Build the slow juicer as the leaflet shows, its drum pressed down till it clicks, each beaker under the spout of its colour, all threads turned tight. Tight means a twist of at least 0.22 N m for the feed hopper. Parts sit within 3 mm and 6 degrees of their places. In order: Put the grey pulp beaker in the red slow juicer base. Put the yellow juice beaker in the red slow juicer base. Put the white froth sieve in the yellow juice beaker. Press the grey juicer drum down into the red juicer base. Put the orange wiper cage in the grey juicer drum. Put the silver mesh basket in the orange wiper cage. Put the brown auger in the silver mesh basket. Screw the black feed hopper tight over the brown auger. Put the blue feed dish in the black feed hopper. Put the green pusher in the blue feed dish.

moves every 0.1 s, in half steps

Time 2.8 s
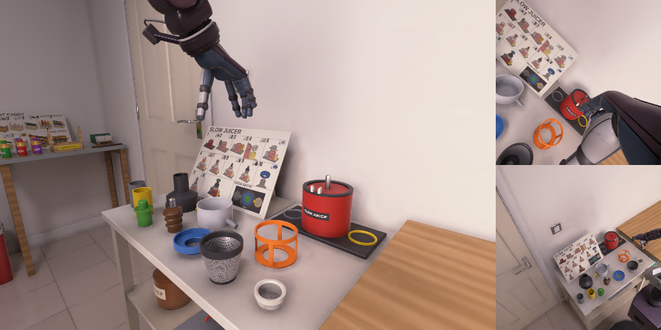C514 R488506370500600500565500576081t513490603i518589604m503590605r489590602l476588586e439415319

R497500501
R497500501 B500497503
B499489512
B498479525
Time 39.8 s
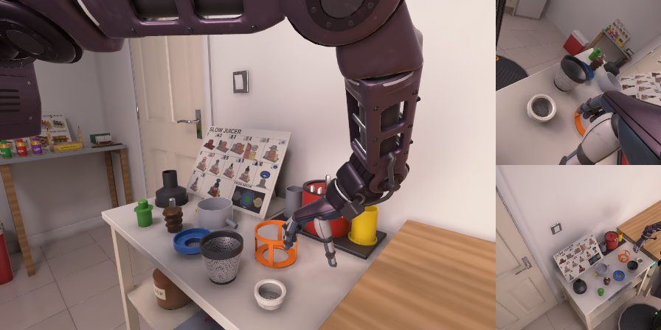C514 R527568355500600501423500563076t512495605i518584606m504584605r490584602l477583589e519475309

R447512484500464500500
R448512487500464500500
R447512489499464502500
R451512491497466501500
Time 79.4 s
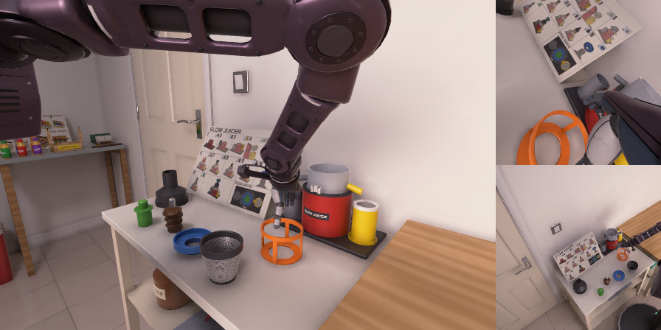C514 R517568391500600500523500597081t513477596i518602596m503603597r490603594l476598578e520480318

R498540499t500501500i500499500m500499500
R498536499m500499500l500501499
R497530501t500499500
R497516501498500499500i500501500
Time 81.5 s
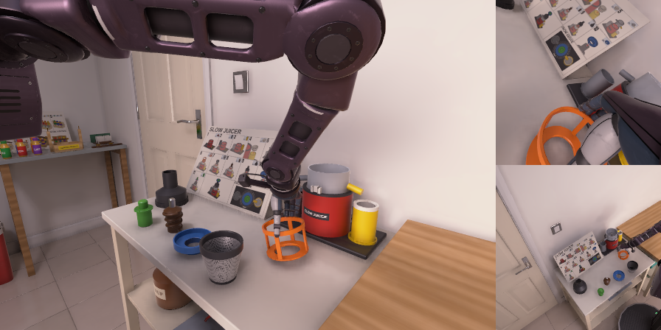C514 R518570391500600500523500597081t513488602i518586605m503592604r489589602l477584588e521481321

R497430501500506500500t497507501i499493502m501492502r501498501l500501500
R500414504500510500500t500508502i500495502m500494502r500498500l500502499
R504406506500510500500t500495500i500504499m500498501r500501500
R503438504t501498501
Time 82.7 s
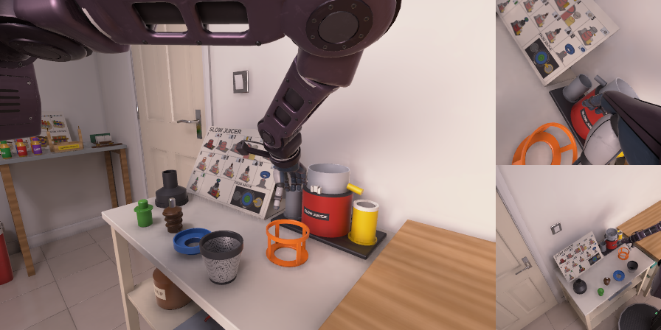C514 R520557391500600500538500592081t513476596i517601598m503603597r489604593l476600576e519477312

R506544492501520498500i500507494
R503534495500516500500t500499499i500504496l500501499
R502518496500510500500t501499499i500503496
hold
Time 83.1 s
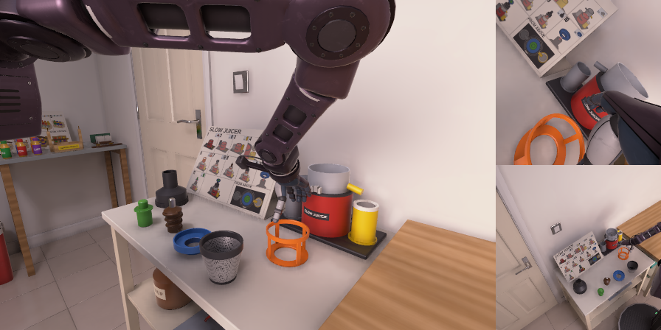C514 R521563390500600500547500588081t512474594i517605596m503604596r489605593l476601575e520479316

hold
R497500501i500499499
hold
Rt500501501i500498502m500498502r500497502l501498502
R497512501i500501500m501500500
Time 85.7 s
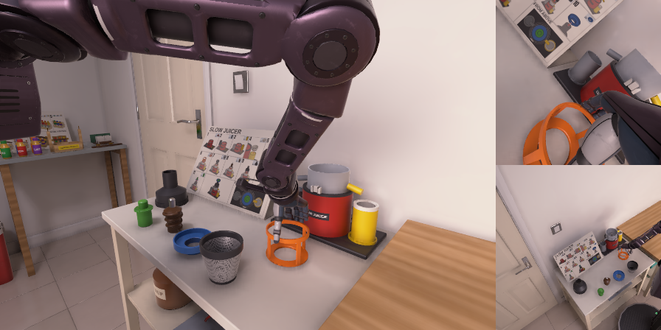C514 R521575390500600500547500588081t512484601i518595602m503594602r489592601l476587586e521483323

R498482499
R498460499i499491503r501500500
R499436502500496500500
R501418503500490500500t500511503i500498500m500498501r500501500
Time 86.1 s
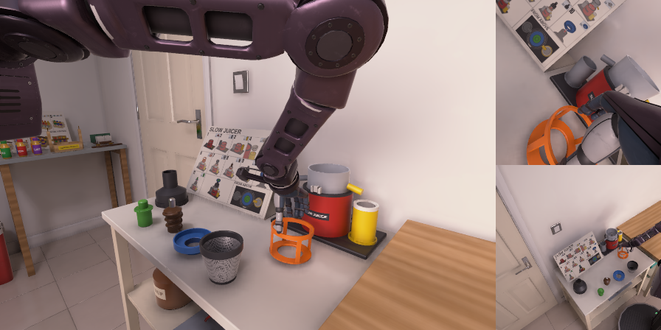C514 R521567390500600500546500589075t512500605i517584606m503592603r490591601l476587586e520480318

R504402506500488500500
R507396508500486500500t500487497i501508497m500502500l500501500
R505432507t500488498i501505499m500498502r499496501l501500500
Ri501505499l500499500
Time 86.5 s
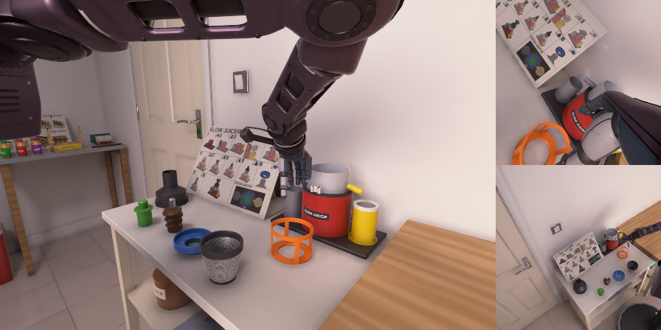C514 R522548391500600500539500592081t512495605i517585605m503592604r490591601l476587586e519475309

Rm500496501
R499500502t501497499i500503499m500501500r500502500l500502499
R497504501500504500500t500490495i500517490m500514492r500514493l500513490
R499510502500508500500t500484491m500515491
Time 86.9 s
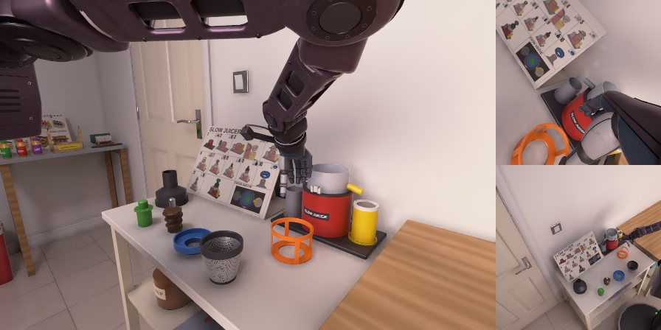C514 R522548391500600500540500592081t513489603i518590604m503592604r489592601l476590584e519475309

R501520503500514500500t499486492i500514491m500513492l500509492
R501530503500520500500r500506495
R503538504500526500500t500496498m500502499
R504542505500528500500t499498499l499503497
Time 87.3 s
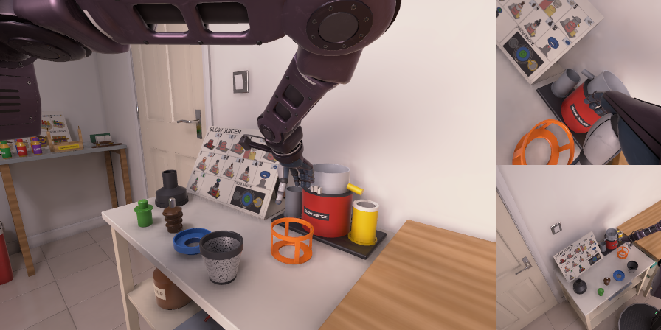C514 R523554391499600500552500585081t512475595i518604595m503605596r489604593l477597579e520477313

R503542504500528500500t500499499l499503497
R501534503501524498500t501500499l499503497
R501524503499516497500l499503497
R499516502498510499500l499503497
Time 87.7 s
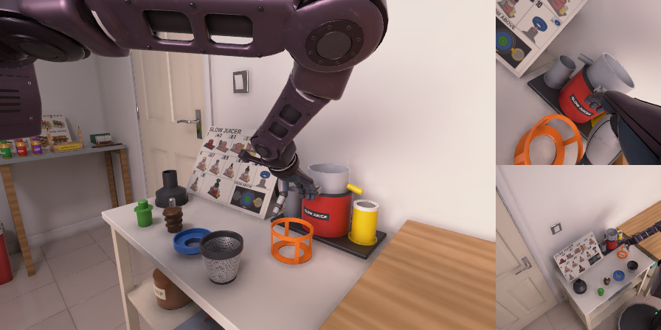C514 R524562392500600500566500575081t513474594i518604595m503605596r489605592l476598578e521480320

R499508502500506500500
hold
hold
R498516499i500497502m500497502r500499501l500499500
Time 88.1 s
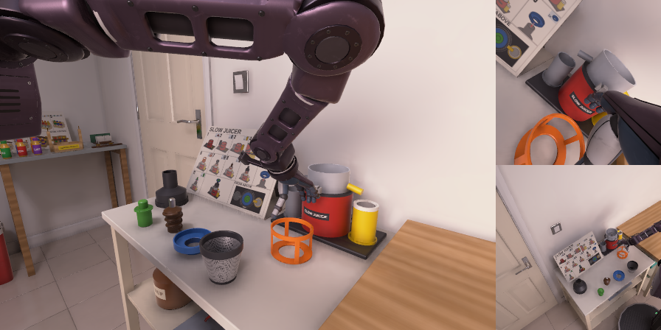C514 R524563392500600500568500573081t513474594i518604595m503605596r489605592l476600576e521480321

R496534498i500498501m500499500r500498502
R496540498t500504502i500496502m500498500
R498538499t500502501i500499500m500499500
R498534499t500502501i500498501m500498501
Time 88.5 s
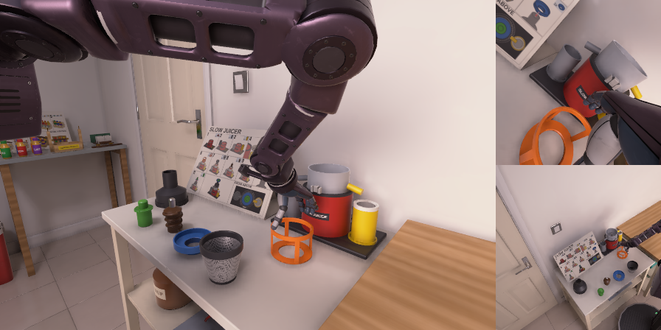C514 R524571392500600500568500573081t513477595i518601597m503603596r489603594l477597579e521483325

R497530501t500504503i500496502m500498502
R497516501t500507504i500495503m500497502
R497504501m500498501
Rt500496498i500504498m500502499
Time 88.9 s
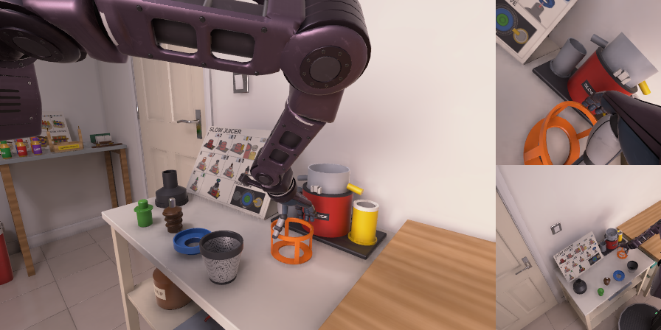C514 R524575392500600500568500573081t513482599i518597599m503600599r489603594l477597579e520485327

Rt500497498i500502499m500500501r500493505l500496504
Rt500502501i500498501m500498502r500492506l500495504
Rt500509504i500494503m500495502r500493505
Rt500499500i500498502m500496503r500496502l500497502
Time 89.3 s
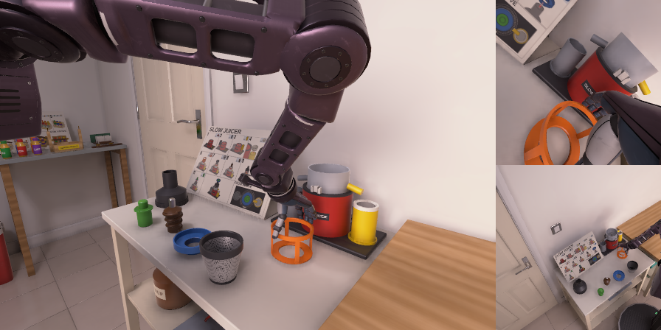C514 R524575392500600500568500573081t513483599i518596599m503599600r489596599l477592582e520485327

Rt500508505i500492506m500489506r500494503l500496503
Rt500499500i500502499m500501500r500499500l499500500
Rt500505502i500499500m500501499l500501499
Rt500510502i500499499m500501497
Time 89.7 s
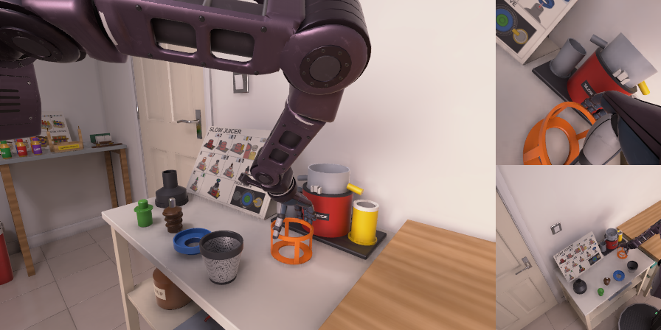C514 R524575392500600500568500573081t513483600i518596600m503596602r489593600l476590584e520485327

Rt500509502i500497500m500499499
Rt500509503i499493503m500495502r500498501l499500500
Rt499507502i499490504m500493503l499499501
hold
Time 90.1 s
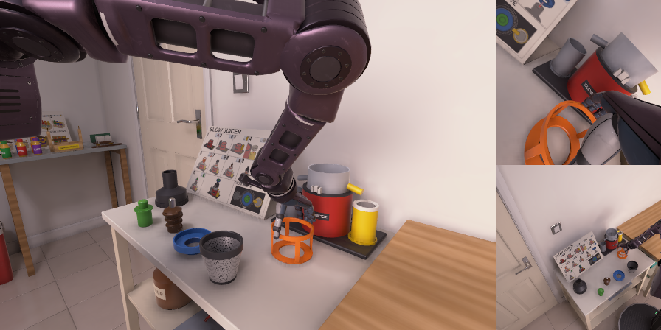C514 R524575392500600500568500573081t513486601i518595600m503596601r489594600l477588585e520485327

Rt499510503i500492503
R498496499
R498480499
R499460502
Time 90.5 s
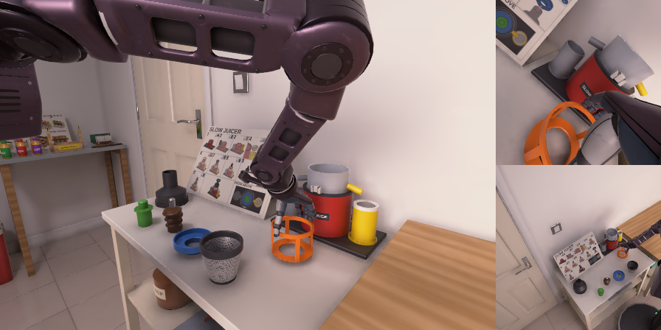C514 R524574392500600500568500573081t513485601i518595601m503595602r489593601l476588585e521484326

R497438501498496499500
R498422499498490499500
R498404499500486500500
R498394499500484500500
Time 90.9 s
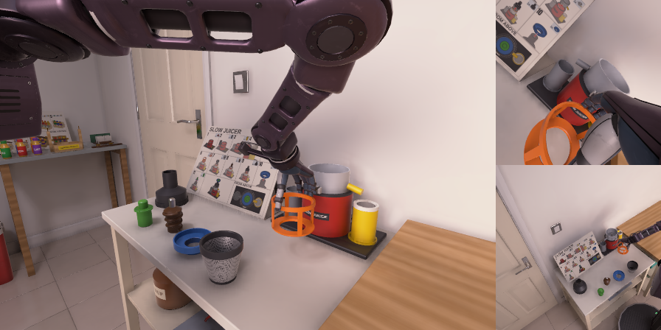C514 R524555392500600500562500578081t513485601i518595601m503595602r489593601l476588585e520478317

R497390501500482500500
R497390501500482500500
R499392502500482500500e491490460
R499390502500482500500t500509502e491494469
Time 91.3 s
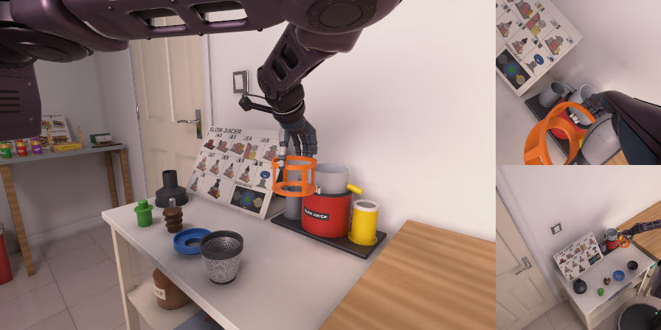C514 R524534392501600500553500585081t513485601i518595601m503595602r489593601l476588585e518474306

R499390502500482500500e493498478
R497390501500482500500
R499394502497484501500
R505400507497484501500
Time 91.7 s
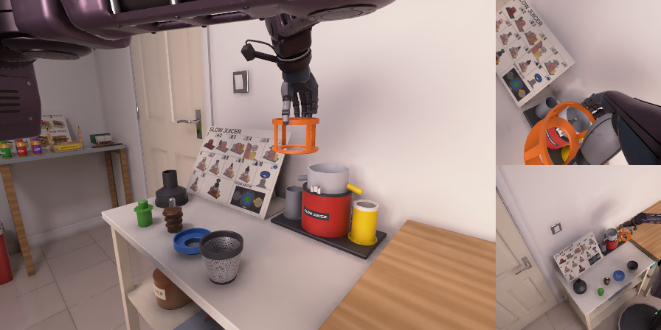C514 R524508392500600500540500592081t514486601i518595600m503596602r489593601l476588585e517473304

R521422524500484500500i499491503m501495501r501498501
R539448542500486500500
R557480560500486500500
R568506573500484500500
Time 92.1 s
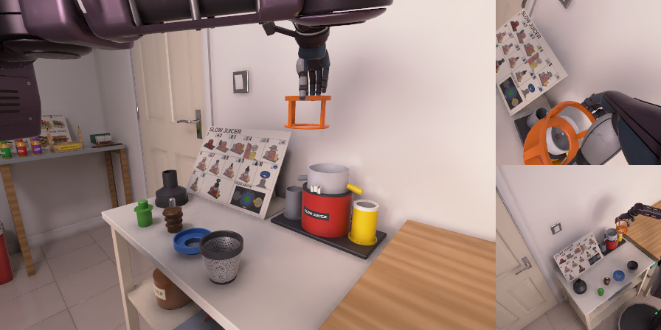C514 R534499402499600500529500596081t514486601i518595600m503596602r489593601l476588585e520472313

R574526576501482498500
R571536572501482498500
R566552565499484497500
R557568556499484497500t498507501r500497501e498512578
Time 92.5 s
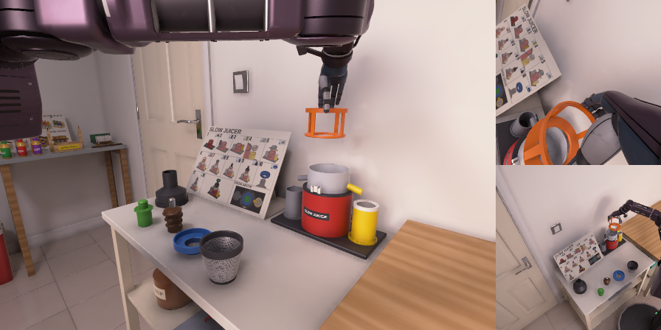C514 R549508417499600499516501599081t514486601i518595600m503596602r489593601l476588585e521473332

R537582537502486496500e498514553
R518586518502486496500
R505570503501490498500
R501550498499494497500
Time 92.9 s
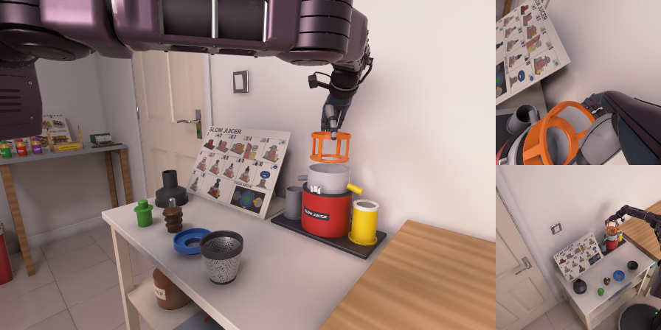C514 R553524421500600500507500600081t514486601i518595600m503596602r489593601l476588585e520477340

R498526499499496497500
hold
R496500498
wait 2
Rt497507502i499490504r501497501
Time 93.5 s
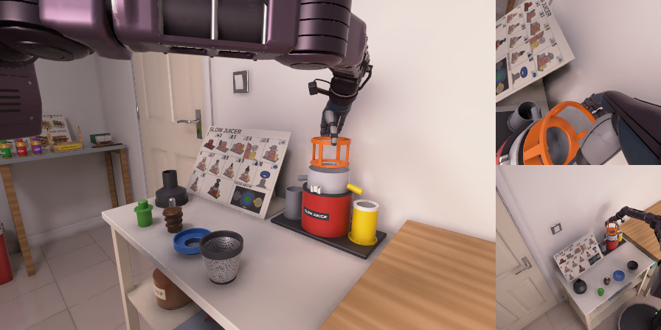C514 R553526421501600499505501600081t514486601i518595600m503596602r489593601l476588585e520478340

R496498498
hold
hold
R496498498
hold
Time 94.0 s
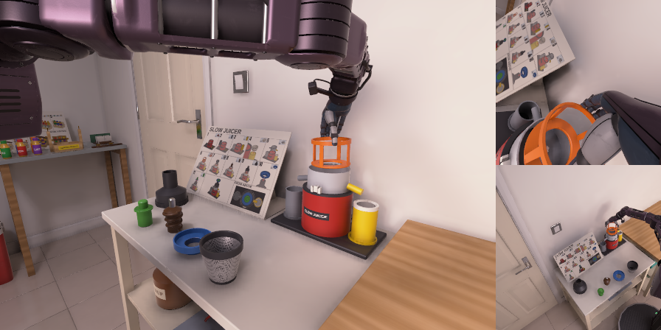C514 R553526421501600499505501600081t512485601i518594601m503595602r489592601l476588585e520478340

hold
R496500498502500501500
R496502498504500506500
R496506498505500507500t500508502m500496501r500498500
R496508500
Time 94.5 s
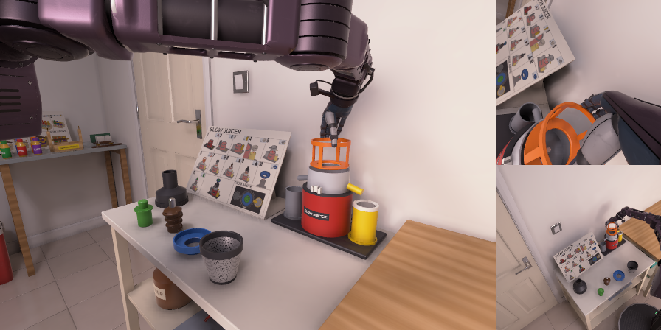C514 R552527421497600502505499600081t512485601i518594601m503595602r489592601l476588585e520479340

R497510501
R497510501r501500500
R498510499
R496508498
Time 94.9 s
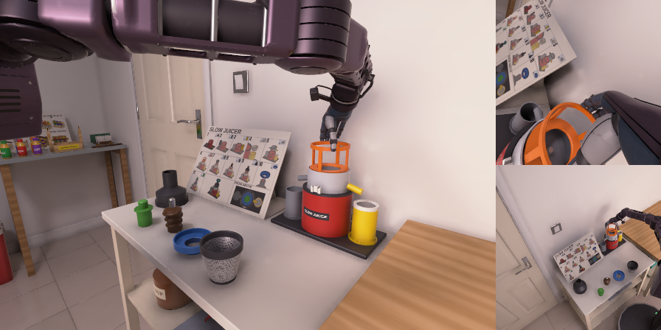C514 R553530421497600502505498600081t513485601i518594601m503595602r490593601l476588585e520480340

R496510498
R498512499
R499510502
R497508501
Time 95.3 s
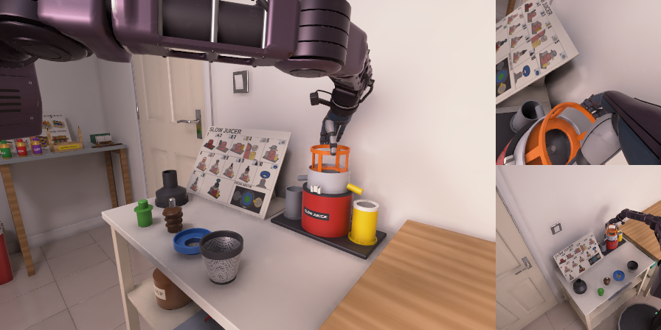C514 R553532421497600502505498600081t513485601i518594601m503595602r490593601l476588585e520481340

R496510500r500498501
R496510500
R498510499
R498510499
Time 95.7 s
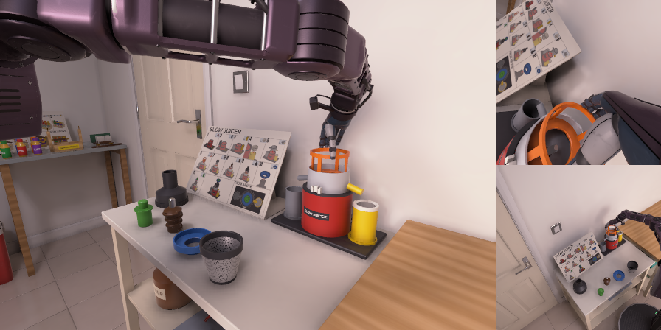C514 R553535421497600502505498600081t513485601i518594601m503595602r490593601l476588585e520482341

R496508498
R496508500
R496510498
R498510499
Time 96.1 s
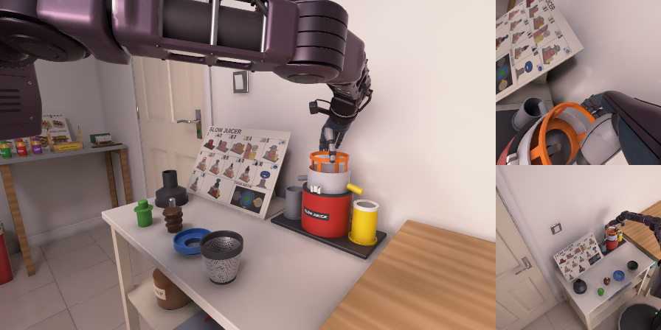C514 R552537421497600502505498600081t513485601i518594601m503595602r490593601l476588585e520483341

R498508499
R497510501
R496510498
R496510498
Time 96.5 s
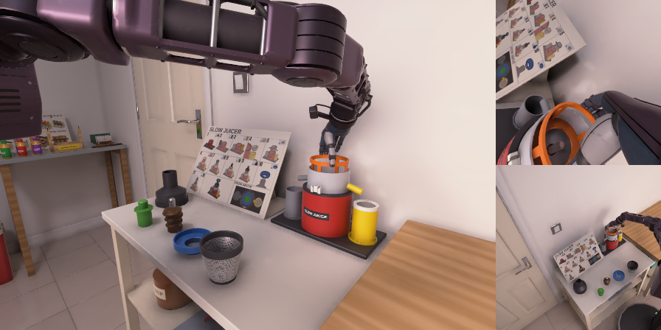C514 R552540421497600502505498600081t513485601i518594601m503595602r490593601l476588585e519484342

R498510499
R497508501
R496508498
R496510498
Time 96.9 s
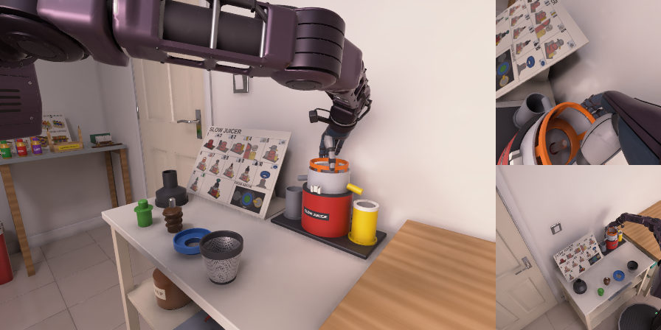C514 R552542421497600502505498600081t513485601i518594601m503595602r490593601l476588585e519485342

R498510499
R497510501i500490503m501495501r499498501
R496512498
hold
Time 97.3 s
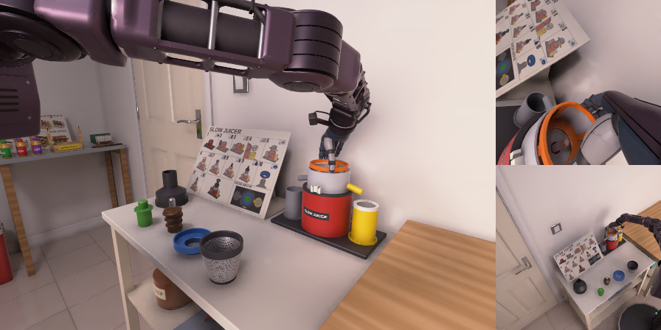C514 R552543421497600502506498600081t513485601i518595601m503595602r489593601l476588585e519485343

R499500502
Rr501497501
R497500501
hold
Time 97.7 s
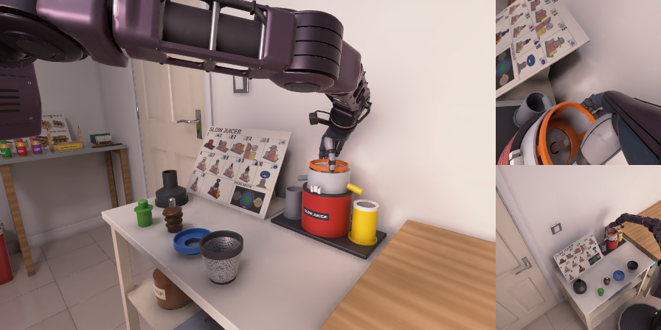C514 R553543421497600502505498600081t513485601i518595601m503595602r489592601l476588585e519485343

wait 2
Rt499504501i499494502m500497501r500498500
Rt500501500i500499500m500499500r500499500
R496500498t500498499i500502499m500502499r500502499l500502499
Rt499496498i500504497m500504497r500504498l500504497
Rt504492495i500507495m500507495r501508495l500510492
Rt499492495r501509494
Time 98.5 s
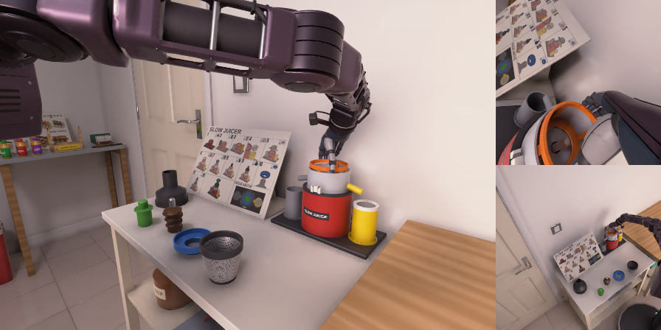C514 R553543421497600502505498600081t514481599i518599598m503599599r489596599l476592583e519485342

Rt499496497i500503498m500503498
Rl500503497
Rr500501499
hold
hold
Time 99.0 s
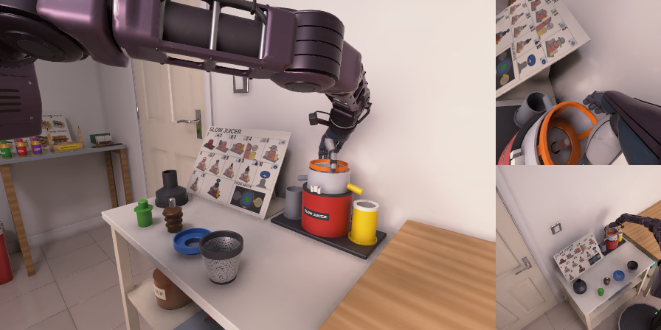C514 R553543421497600502505498600081t513477596i518602596m503602597r490603594l477597578e519485342

R496478498t500506504i499491506m500490507r500489507l500491507
R495458497t500512507i499489507m500488507r500488507l500489508
R486448493499496497500i500489507m500488507r500488507l500489508
R472452485497492496500t500509504i500488505m500487503r500488503l500489506
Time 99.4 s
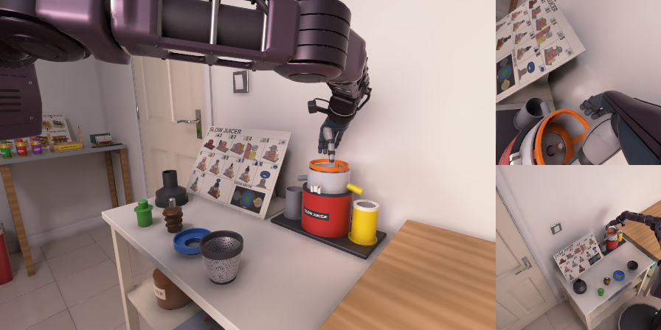C514 R551536420498600502504498600081t513486602i518592602m503592604r490592601l477586587e520482340

R447470473497486496500t500512503i500488503m500488501r500489501l500490505
R423494458497482496500t500512502i500489501m500488500r500488500l500490504
R407514448498480499500t500508501i500487500m500488500r500488500l500489502
R404524446500478500500i500489500m500488500r500488500l500488501
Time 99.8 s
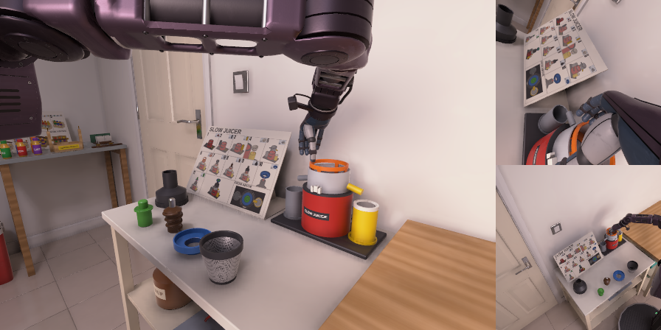C514 R535535411501600500490500600064t513499605i518576605m503575605r490576602l477571593e521478327

R406532447499478502500t500511500i500488500m500488500r500488500l500490500
R407538450499478502500t500512500i500488500m500488500r500488500l500491499
R407540450499478502500t500511500i500488500m500488500r500488500l500497500
R407542448499478502500t500510500i500490500m500495500r500493500l500496500
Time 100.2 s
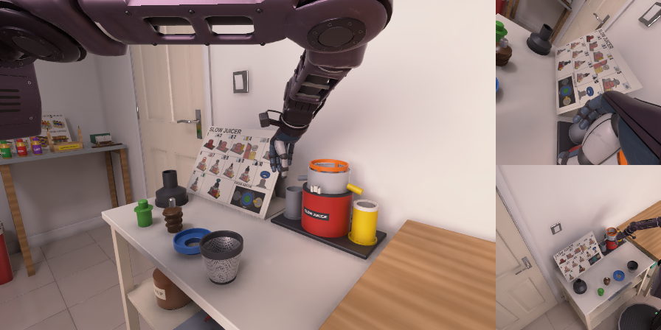C514 R518541401501600500476500597041t513509605i518563605m503562605r490563602l477562592e520476316

R407542448499478502500t500511500i500495500m500495500r500495500l500497500
R407542450499478502500t500511500i500497500m500497500r500497500
R408542451499480502500t500503499i500497499m500496499
R410542452500480500500t500504500i500499500m500498500
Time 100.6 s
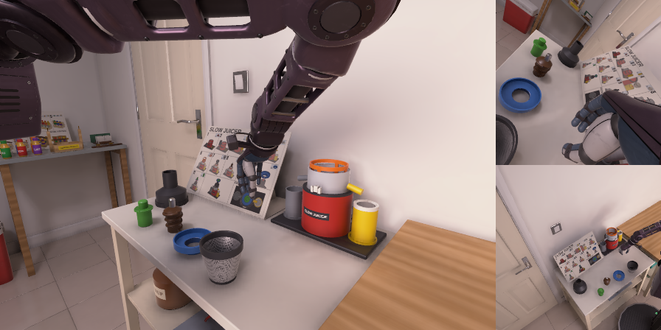C514 R496552388501600500460500592024t513520604i518556605m503557605r490557602l477559592e520475312

R414540454500480500500t500504499i500497500m500499500
R420536459499480502500t500502500i500501500
R436528467499484502500t500504499i500498500m500499500
R457518478500490500500t500499500i500501500m500501500
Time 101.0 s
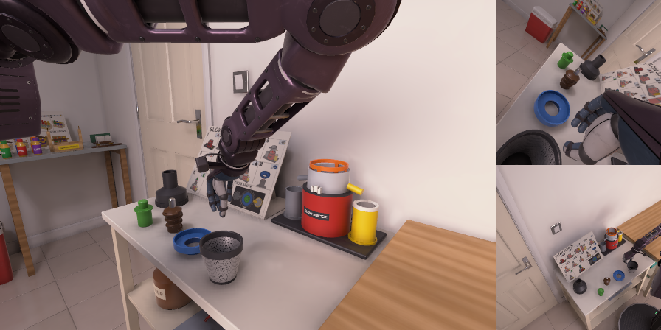C514 R482558380500600501448500586020t513523604i518555605m503556605r490557602l477559592e520476313

R477510488
Rm500501500
hold
hold
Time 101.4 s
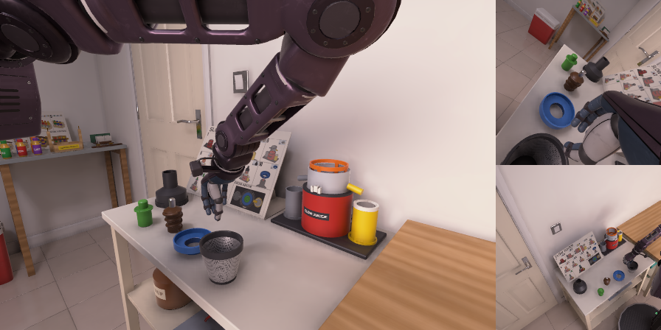C514 R480559379500600500448500585022t513522604i518556605m503557605r490557602l477559592e520477313

hold
hold
R498502504
hold
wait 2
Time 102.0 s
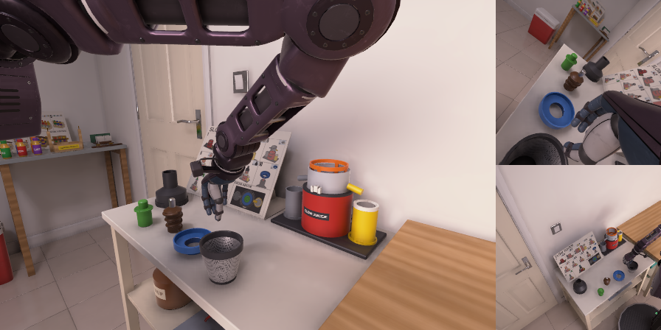C514 R480559380500600500448500585022t513522604i518556605m503557605r490557602l477559592e520477314

R498516499
R498534499497500501500
R498540499
R498538499
